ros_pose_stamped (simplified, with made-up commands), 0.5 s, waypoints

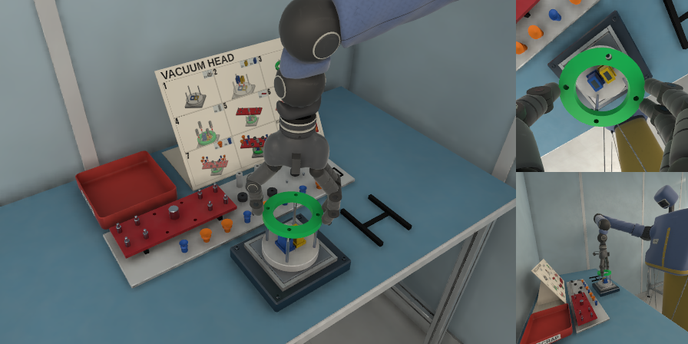R 637 -86 158, -1 -1 -100, -52 -85 1, 108, tips 0 -67 177, 15 64 178, -15 63 178. Base. Camera 101 261 755, 70 -35 -63, -45 -89 0
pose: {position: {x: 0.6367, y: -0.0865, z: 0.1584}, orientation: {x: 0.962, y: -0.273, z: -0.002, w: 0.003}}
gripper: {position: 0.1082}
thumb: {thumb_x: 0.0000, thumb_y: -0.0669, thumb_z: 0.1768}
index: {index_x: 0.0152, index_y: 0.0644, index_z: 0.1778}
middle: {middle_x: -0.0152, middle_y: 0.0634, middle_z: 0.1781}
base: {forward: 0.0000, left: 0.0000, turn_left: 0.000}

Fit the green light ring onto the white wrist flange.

pose: {position: {x: 0.6371, y: -0.0860, z: 0.1492}, orientation: {x: 0.962, y: -0.272, z: -0.013, w: -0.004}}
gripper: {position: 0.0932}
thumb: {thumb_x: 0.0000, thumb_y: -0.0592, thumb_z: 0.1775}
index: {index_x: 0.0152, index_y: 0.0575, index_z: 0.1787}
middle: {middle_x: -0.0152, middle_y: 0.0562, middle_z: 0.1783}
base: {forward: -0.0004, left: 0.0005, turn_left: -0.001}
